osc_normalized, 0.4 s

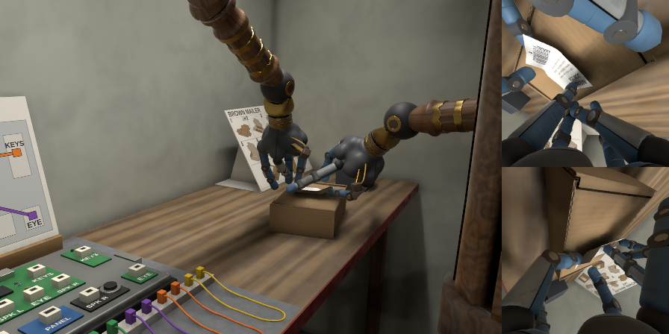R 593 -292 106, 74 3 -67, 67 2 74, 23, tips 0 -21 179, 146 0 158, 0 21 179, -146 0 157. L 682 -212 100, 21 -28 -93, -59 73 -36, 0, tips 0 -27 161, 31 -6 190, -1 -35 190, -32 -3 189. Base. Camera -224 484 401, 82 -53 -22, -54 -84 1

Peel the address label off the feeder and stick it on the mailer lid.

[0.004, 0.001, 0.000, 0.000, 0.000, 0.000, 0.76, 0.000, -0.006, 0.000, 0.000, 0.000, 0.000, 0.000, 0.000, 0.000, 0.000, 0.000, 0.000, 0.000, 0.000, 0.000, 0.000, 0.000, 0.000, 1.00, 0.000, 0.000, 0.000, 0.004, 0.006, -0.006, 0.000, 0.000, 0.000, 0.000, 0.000, 0.000, 0.000, 0.000, 0.000]
